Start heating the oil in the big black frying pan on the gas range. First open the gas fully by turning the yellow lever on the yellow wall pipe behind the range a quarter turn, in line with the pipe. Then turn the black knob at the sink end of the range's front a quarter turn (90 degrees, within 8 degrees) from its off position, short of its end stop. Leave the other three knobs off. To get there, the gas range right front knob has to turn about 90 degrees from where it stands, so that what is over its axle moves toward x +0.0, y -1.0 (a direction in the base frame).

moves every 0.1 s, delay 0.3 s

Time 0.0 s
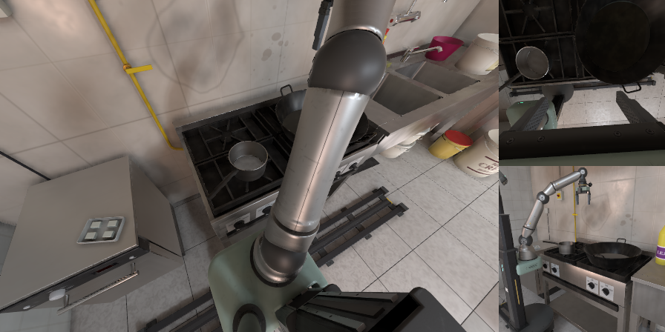C553 R561538390500600500589500546110e537523314

hold
R499500501
R498502504501500500500
R495504509502500500500
R490507515504500501500
R486510521506501501500
R482511525507501502500
R476513530509502503500
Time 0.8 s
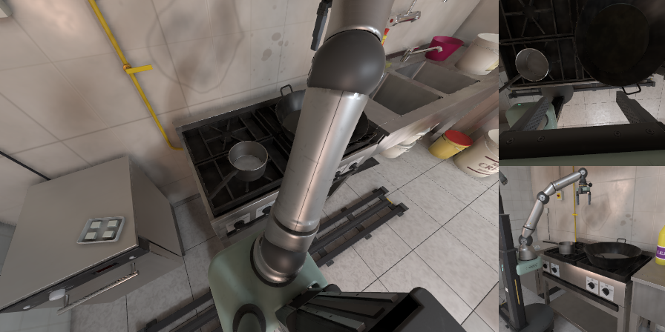C553 R559539392500600502589499546110e536524315

R470516535510502503500
R464516538511502504500
R458517541513503507500
R451517542514504509500
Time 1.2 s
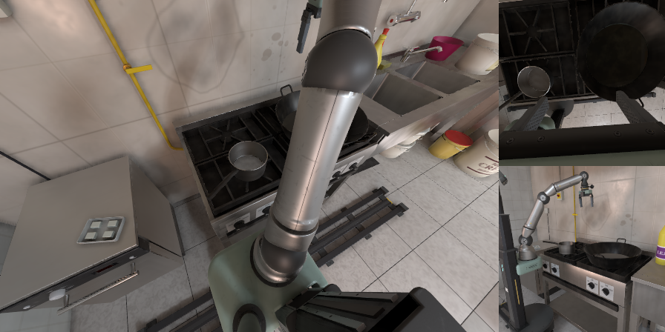C553 R550545405497599514590497543110e533524316

R443516540514505510500
R436516539513506512500e491500501
R431515536513506515500
R427514532513507517500
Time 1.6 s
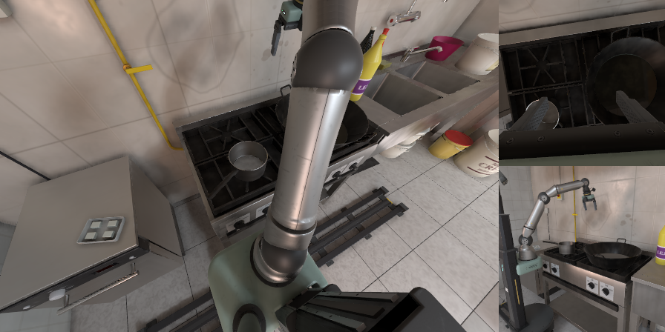C553 R530553423487594533592499538110e528524317

R422512527512508519500
R420510521511508521500
R421510515510509522500
R421508507508509523500e488500499
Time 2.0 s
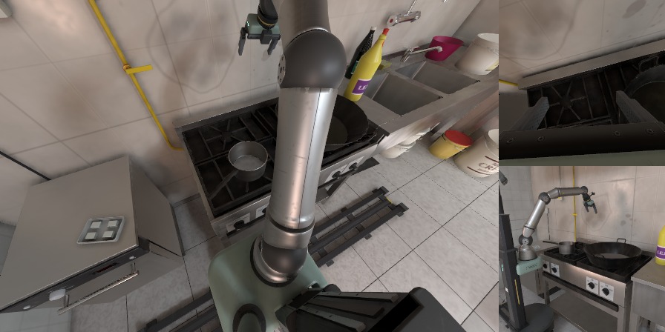C553 R498560438471581551594515529110e523525319

R423507500507509524500e490501499
R427507495505509525500e488501499
R430506489504509526500e486500499
R436506484503509525500e486500498
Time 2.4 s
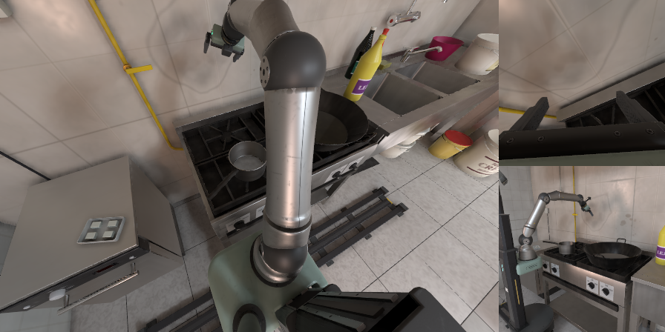C553 R463564443455561566588543520110e517525319

R443505479501509524500
R449506475500509524500
R456506473500508523500e489501498
R463506472500507521500
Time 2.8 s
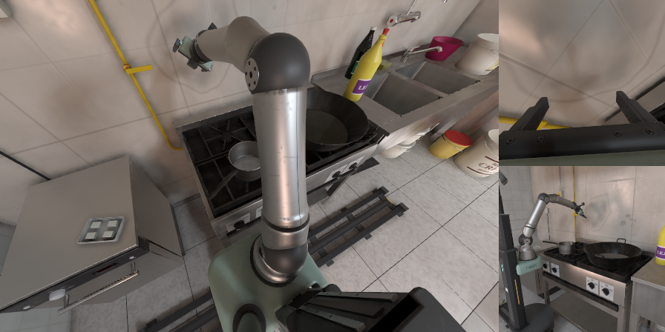C553 R433567438446538575568572512110e510525318

R468505470500507519500
R475505470499507518500
R479505471499506517500
R484505473500505515500
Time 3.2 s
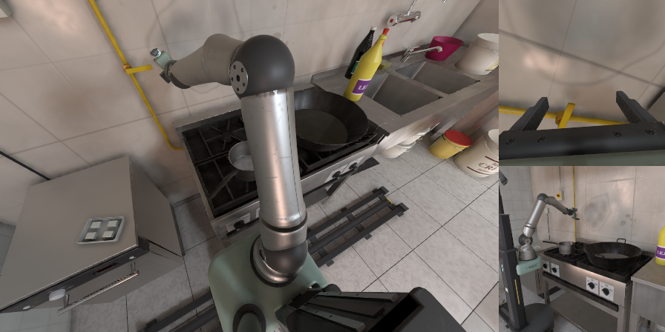C553 R415569425446520582541591504110e505526317

R487504475500504513500
R491503477500504511500
R493503480500503509500
R495503483500502508500e493500496
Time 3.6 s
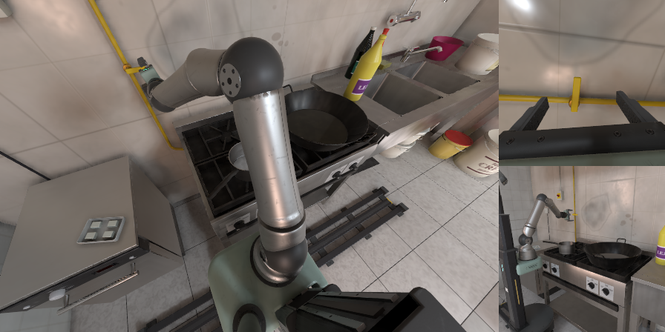C553 R406572413450508586517599501110e502526316

R496502487500502506500
R497501490500502504500
R499501495
hold
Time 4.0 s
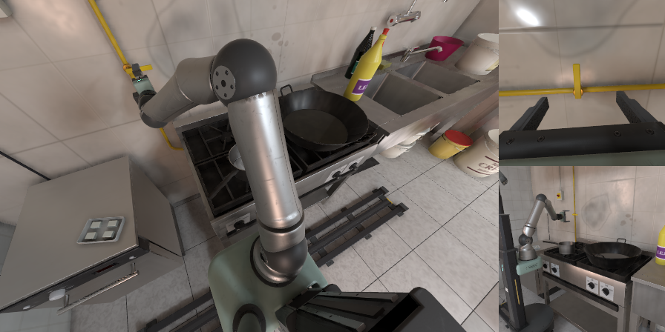C553 R403573404453501588503600500110e499526314

hold
R498499511500500500485
R495497524500500500461
R492497534
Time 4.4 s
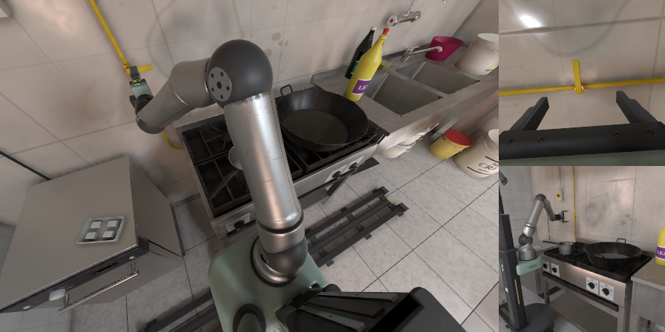C553 R403573402454500589500600500110e498526314

R490495539500500500475
R488496541
R488496540500499500494
R489497533
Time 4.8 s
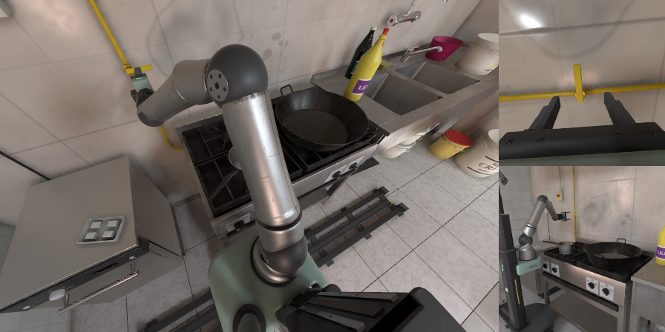C553 R400572414455500589500600500056e496531322

R490498524
R492500515
R495500509
R498499504
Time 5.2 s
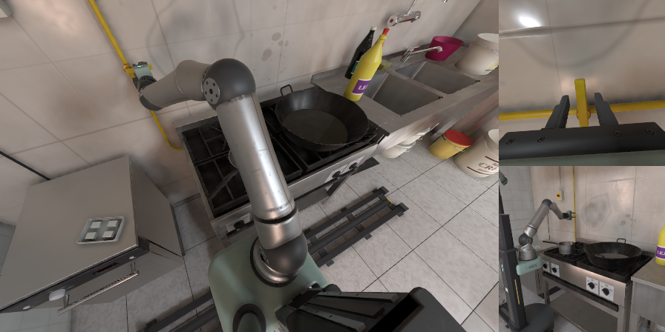C553 R395570430454500589500600500040e491539330

hold
R500500500
R500500500500500500460
hold
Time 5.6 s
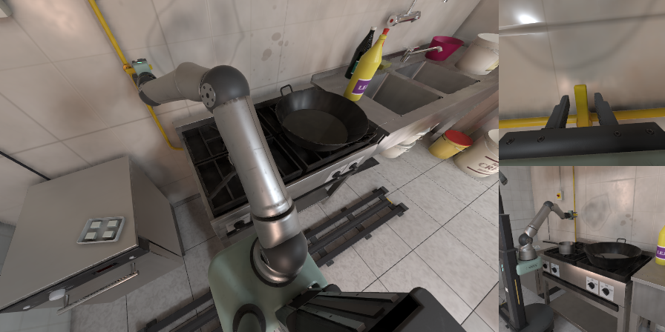C553 R393570433454500589500600500040e490541331

R500500500
hold
R500499500501500498500
R500497500503500494500
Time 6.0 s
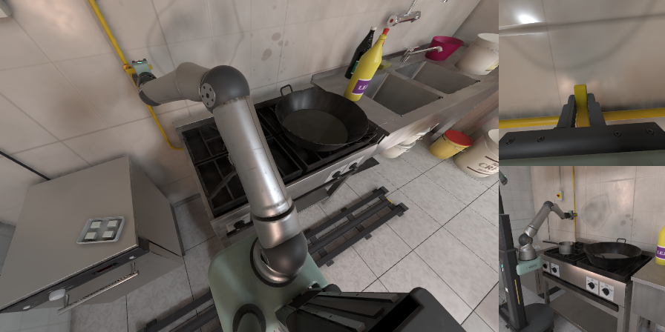C553 R393570433454500589500600500017e490541331

R500494500506500490500
R499492500508500486500
R498490499509500483500
R498490499509500483500
R497491499509500483500
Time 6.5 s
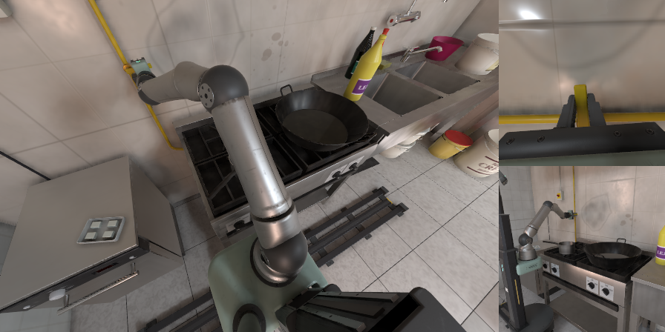C553 R393568433454500589511599506017e488540329

R496491498509500483500
R496491498509500483500
R495491498509500484500
R495492498509500484500
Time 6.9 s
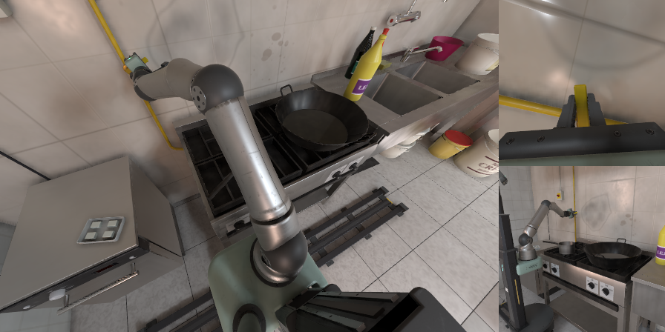C553 R392564433454500589537591519017e486538325

R494492497509500483500
R494493497509500483500
R493493497509500484500
R493494497509500484500
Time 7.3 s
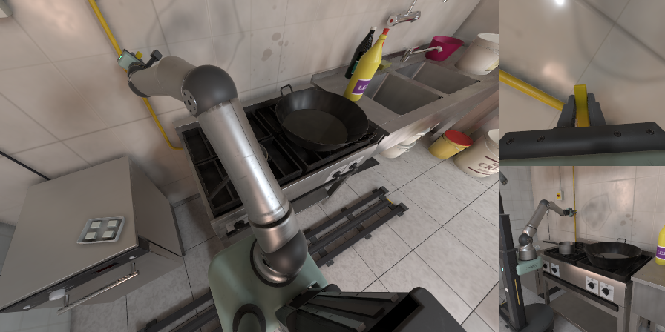C553 R390560432454500589558576530017e482537322

R492494496509500483500
R492495496509500483500
R492496496509500484500
R492496496509500484500
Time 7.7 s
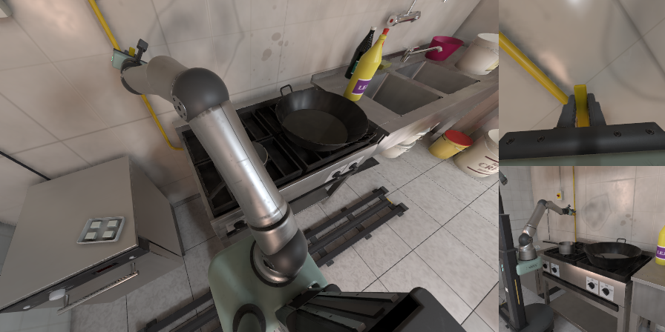C553 R387557430454501589575553539017e479537318

R491497496509500484500
R491497496509500484500
R491498496510500483500
R492499496508500486500
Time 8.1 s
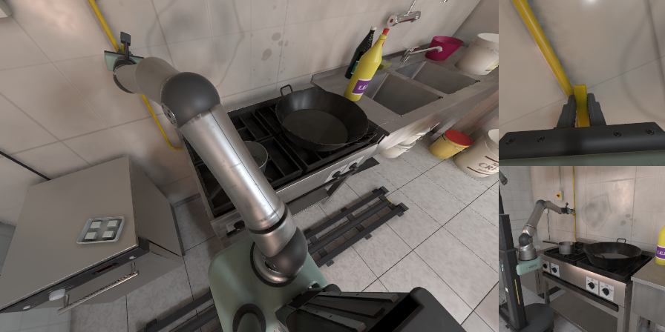C553 R384556428454501589586527544017e475538315

R495499498506500491500
R497499499
R498499499502500499500
hold
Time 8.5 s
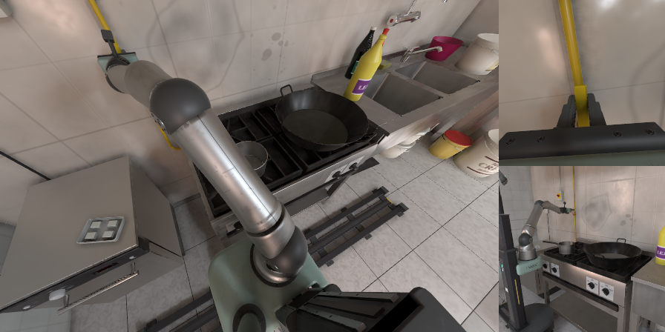C553 R380555427454501589589502546017e472539313

hold
R499500500501500499522
hold
hold
R500500500
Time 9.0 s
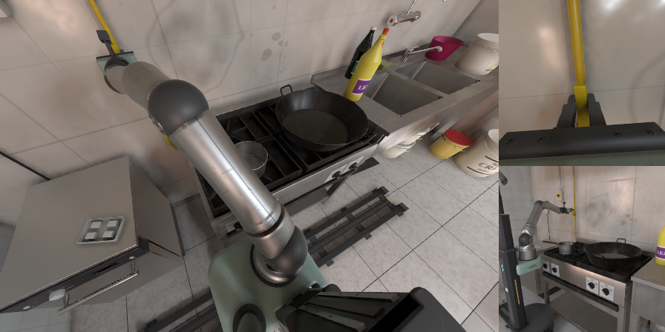C553 R380555426454501589589500546018e471539313

R503500494500500500506
R509500483
R515499470500500500509e520478484
R521499460
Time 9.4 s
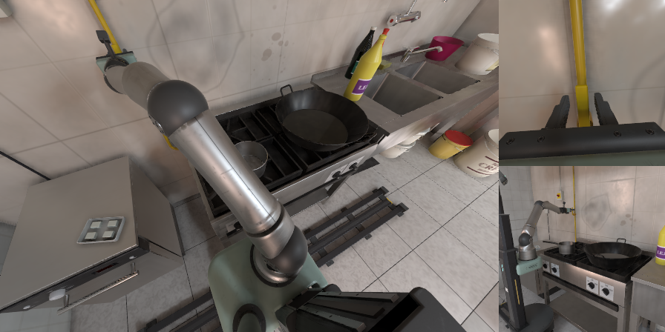C553 R380555426454500589589499546046e472538312

R522500460500500500505
R517500466
R510501480
R504500492
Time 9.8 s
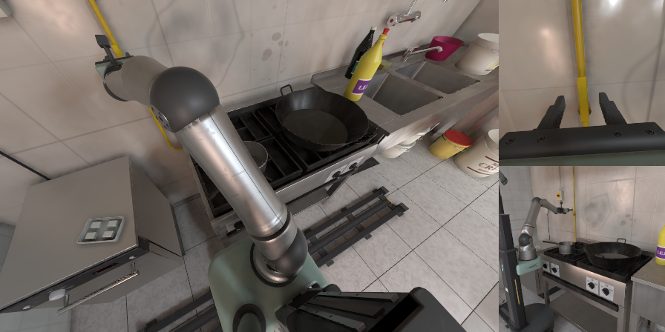C553 R387555412454500589589499546060e482527303

R501501499
hold
hold
B500497500
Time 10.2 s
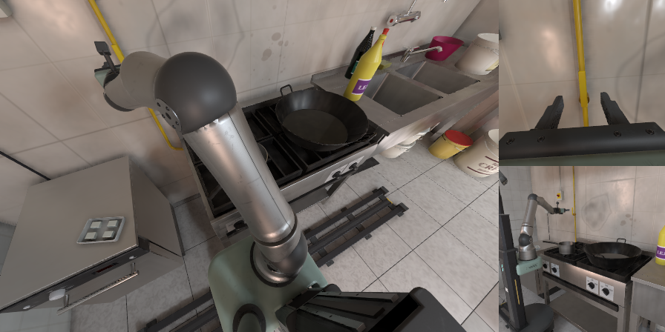C553 R391555404454500589589499546060e485525300

B500487500
B500474500
B500462500
B500452500
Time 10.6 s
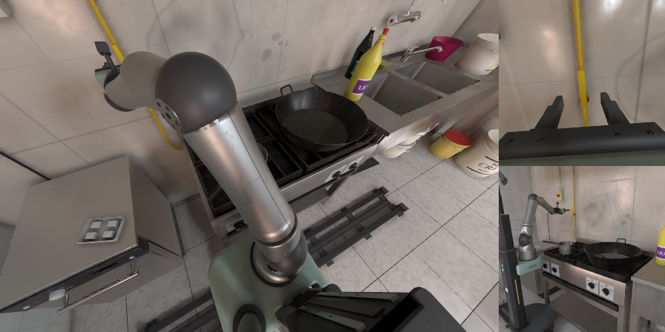C553 R391555404454500589589499546060e487525300

B500444500
B500440500
B500440500
B500442500
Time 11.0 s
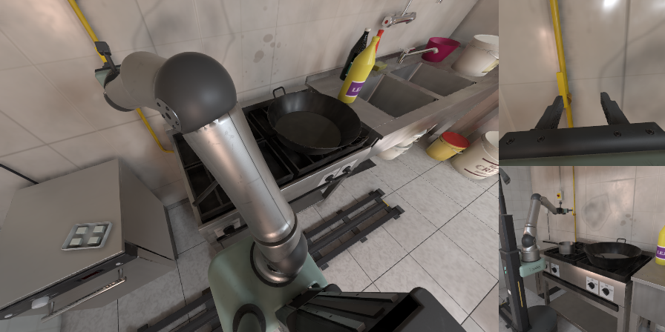C553 R391555404454500589589499546060e489525301

B500447500
B500456500
B500467500
B500480500
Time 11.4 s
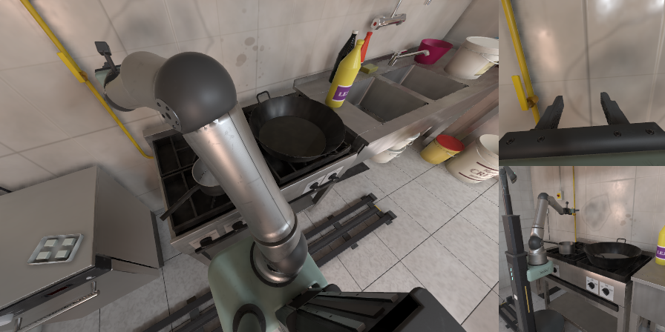C553 R391555404454500589589499546060e488525301

B500492500
hold
hold
hold
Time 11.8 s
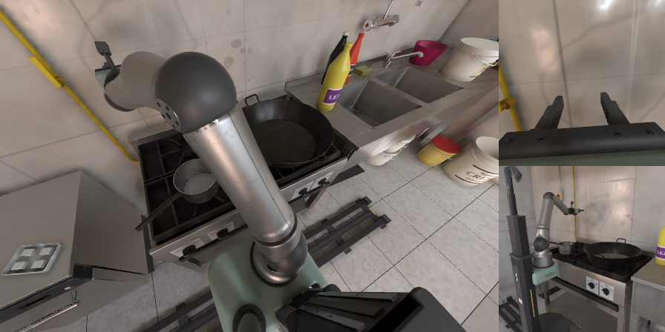C553 R391555404454500589589499546060e485525299

hold
R513501500501500499500
R528502500501500498500
R541502501501500497500
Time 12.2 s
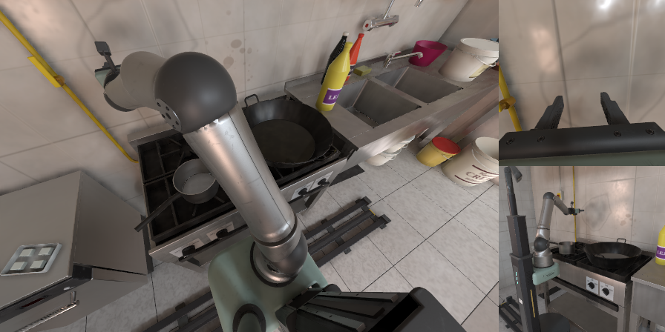C553 R391555404454500589589499546060e485525300

R549504502502500496500
R554504501502500496500
R554504501502500496500
R553505501502500495500
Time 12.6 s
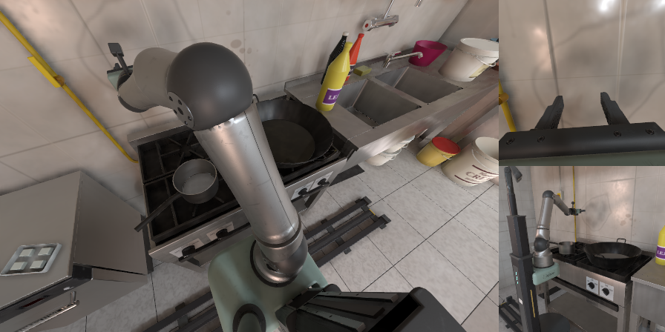C553 R405556404454500589589495546060e496520296

R553505501502500495500
R554504501502500496500
R554504502502500496500
R554504502502501496500
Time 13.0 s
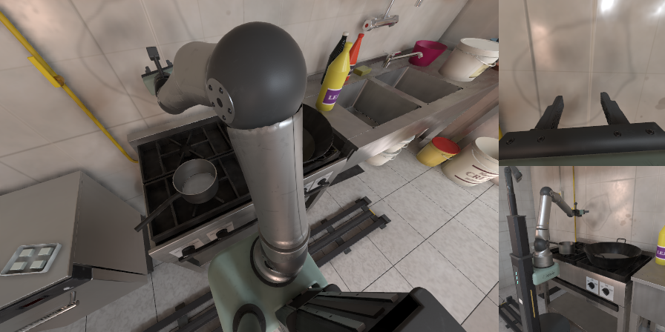C553 R429558405454500589588487546060e508515290

R553504501502501496500
R553504501502500496500
R554504501502500495500
R553505501502500495500
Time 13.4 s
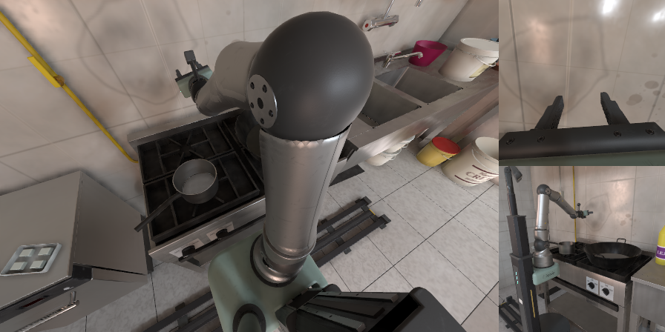C553 R454560405454500589587480545060e517513283

R553505501502500496500
R554504500503500496500
R553504499503500496500
R553505497502500496500
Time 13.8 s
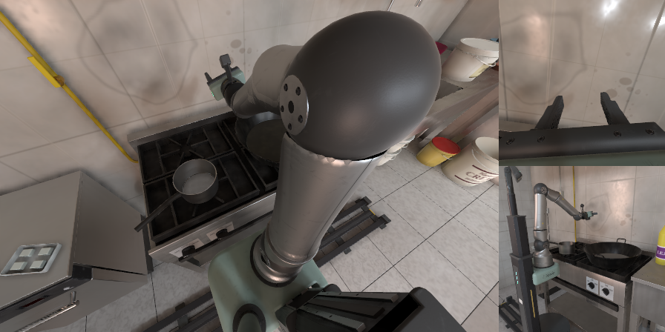C553 R478562406454500589585472544060e522513279

R553506495502500496500
R553505493502500495500
R552506491502500495500
R552506488502500496500
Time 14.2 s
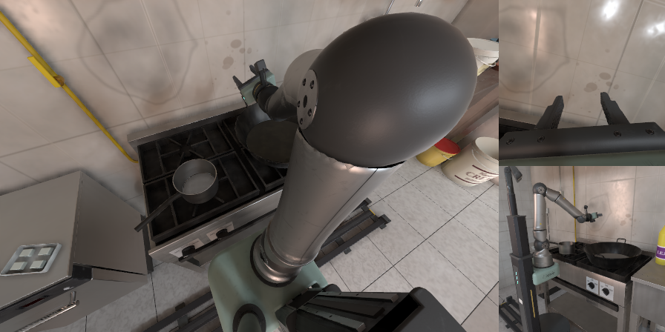C553 R502564404454500589583465543060e525513278

R551507486502500496500
R550507483502500496500
R550507481502500496500
R549508479503500496500
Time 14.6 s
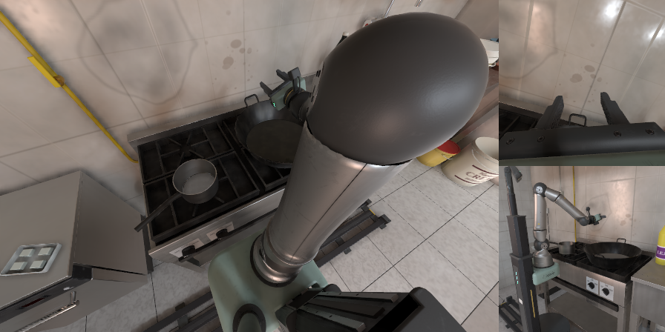C553 R525567400454500589580458542060e527513280

R547508478503500496500
R546508476502500495500
R546508473502500495500
R544509471502500496500
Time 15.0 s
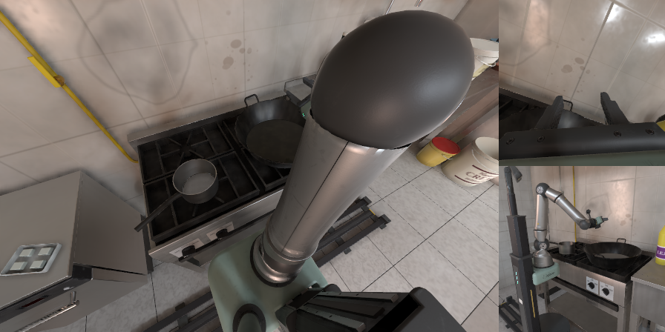C553 R548570390454500589578451540060e529514286

R543509470503500496500
R542509469503500496500
R542509469502500496500
R542511469502500496500
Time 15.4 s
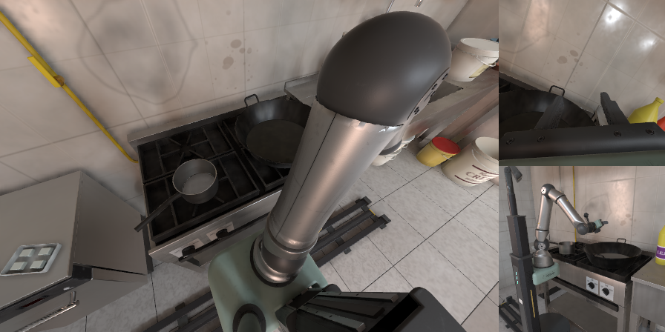C553 R568574378454500589574445539060e535516295

R541514469503500496500e535513515
R540518470503500495500e542513504
R539522470503500495500e545515498
R536529473502500496500e546518495
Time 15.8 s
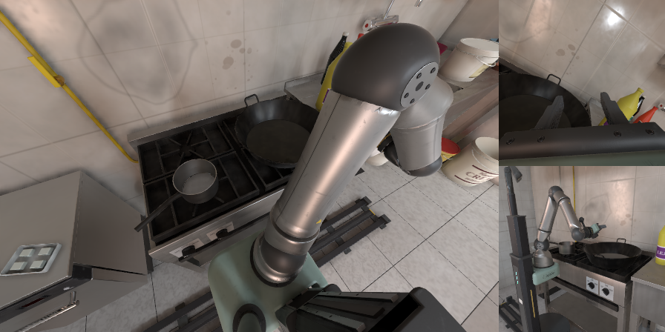C553 R587579363454501589570439537060e547521304

R533534475502500496500e546520492
R528539478502500496500e546522488
R524544482502500496500e545523484
R518548486502500496500e543525482
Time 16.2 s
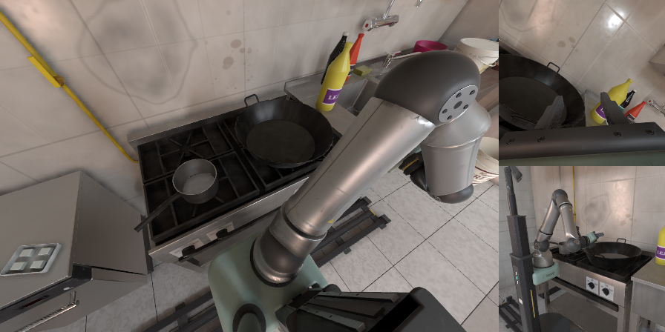C553 R603590351454500589566433534060e568529302

R513551489502500495500e540527480
R508552493502500495500e537529479
R505552497502501496500e534532484
R501553500502501496500e529534495
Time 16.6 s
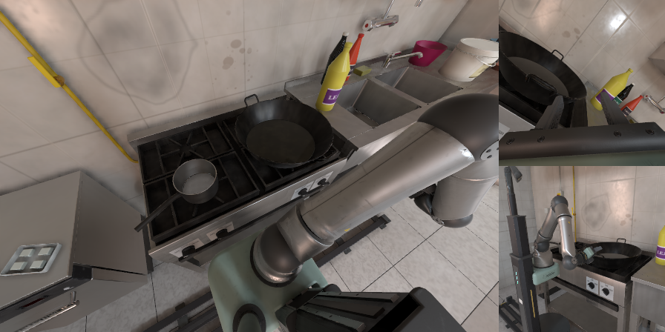C553 R613611343454500589561428532060e587541294

R498554502501500495500
R497554503501500495500
R496554503502500496500
R496554503502500496500
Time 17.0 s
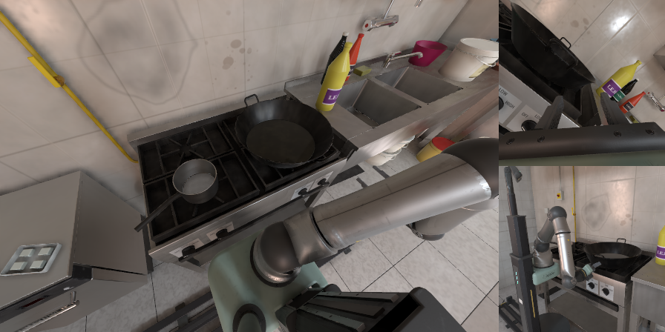C553 R615634342454499589556422528060e601556291

R496553504502501496500
R496553504501501496500
R496552503501500495500
R497544502501500496500
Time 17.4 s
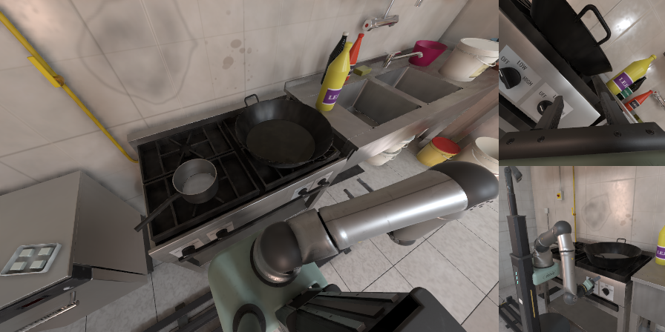C553 R613658343454499589551418526060e611576294

R498535502501500497500
R498525501
R498517501500500499500
R499509501
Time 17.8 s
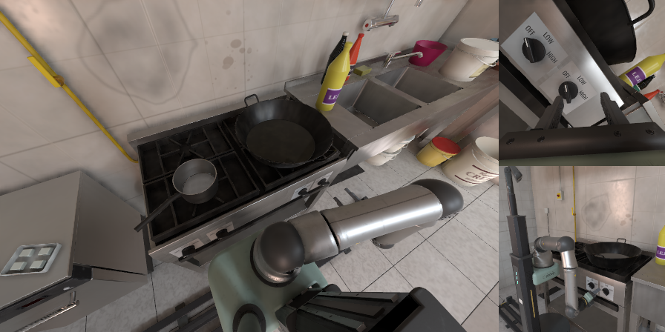C553 R612680345454500589546414524060e615594295

hold
hold
hold
hold
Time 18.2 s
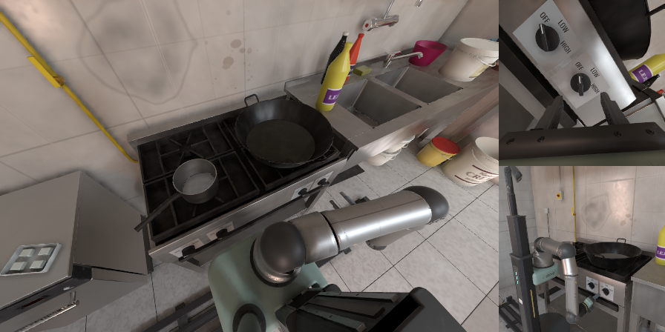C553 R611686345454500589545414523060e615599295

R496501510500500500494
R491502522500500500483
R485503532
R483503535500501499494e495499516
R485501531e496500513
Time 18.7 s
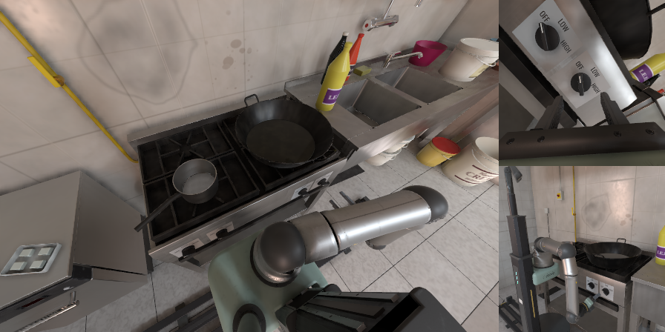C553 R610686348454500589545414523044e615599298

R489500524500500500497
R492500516
R495500509
R498500504
